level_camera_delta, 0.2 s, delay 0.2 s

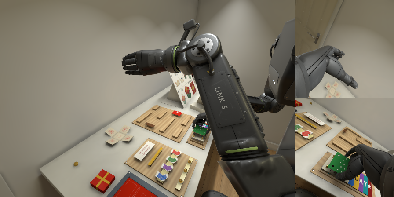R 284 440 580, -12 97 -19, -83 1 56, 36, tips 12 6 104, 13 73 105, 5 37 59, -8 34 53, -18 33 48. L -20 73 442, -29 27 92, 96 1 30, 81, tips 13 10 103, 18 -89 104, 3 -89 105, -11 -90 102, -24 -88 86. Base. Camera 1296, 1 42 91, 100 -2 0

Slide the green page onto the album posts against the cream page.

R494508488500500499485t500503500i500497500m500500500r500500500l500500500 L499500499 B500500500
